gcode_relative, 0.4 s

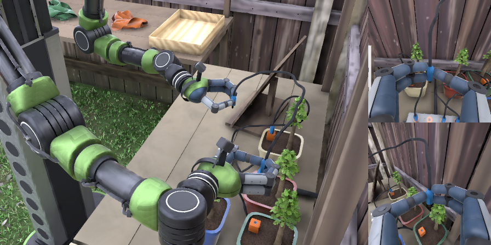R 730 -107 340, 52 84 -13, 85 -51 10, 8, tips 0 -13 128, 12 12 130, -12 12 131. L 544 170 265, 97 23 -12, 22 -97 -9, 8, tips 0 14 129, 12 -12 130, -12 -11 130. Base. Camera 857 -637 831, -41 69 -60, 86 51 0

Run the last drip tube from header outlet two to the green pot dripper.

T1 G91 G1 X0.0 Y0.0 Z-37.6 A0.0 B0.0 C0.0 S0.0
T2 G91 G1 X-0.4 Y-0.1 Z-36.7 A0.0 B0.0 C0.0 S0.0
